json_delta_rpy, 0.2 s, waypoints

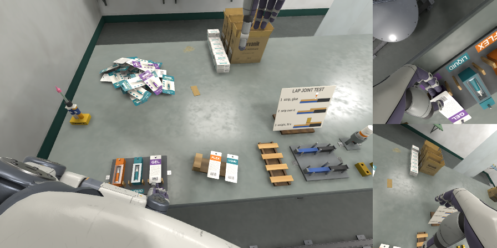R 583 68 582, 0 0 -100, 100 0 0, 96, tips 15 -12 123, 21 106 124, 4 106 125, -13 107 122, -28 104 102. L 294 251 49, 79 48 -38, 35 15 93, 15, tips 15 -32 125, 23 -61 126, 6 -62 125, -10 -40 65, -21 -39 58. Base. Camera 118 30 798, 55 24 -80, 40 -92 0

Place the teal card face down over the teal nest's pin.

{"right": {"position": {"x": -0.2, "y": -0.1, "z": -0.1}}, "left": {"position": {"x": -13.7, "y": -13.6, "z": 3.0}, "thumb": {"thumb_x": 0.0, "thumb_y": -0.9, "thumb_z": 0.1}, "index": {"index_x": 0.0, "index_y": 0.1, "index_z": 0.0}, "middle": {"middle_x": 0.0, "middle_y": -0.4, "middle_z": 0.1}, "ring": {"ring_x": 0.0, "ring_y": 0.0, "ring_z": 1.1}, "little": {"little_x": 0.0, "little_y": 0.0, "little_z": 1.4}}}
